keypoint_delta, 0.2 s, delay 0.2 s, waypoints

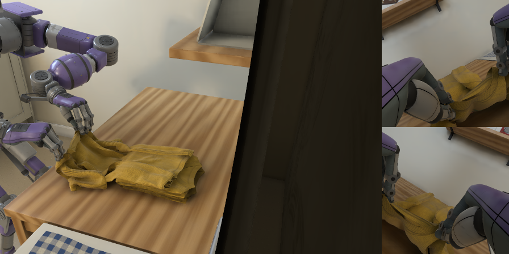R -353 502 735, 53 84 15, 85 -53 -2, 0, tips 14 49 122, 22 47 125, 2 49 126, -13 47 122. L -326 503 856, 41 84 -36, -77 53 35, 0, tips 16 -39 126, 23 -52 126, 6 -50 126, -13 -47 122. Base. Camera 592, 2 49 87, 100 -3 0

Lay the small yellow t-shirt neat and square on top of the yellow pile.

R488529502513492498512490498t506530482i496480489m503486492r500500500 L488527503513493495511491495t504458477i495527487m499512493r500500500 B500500500
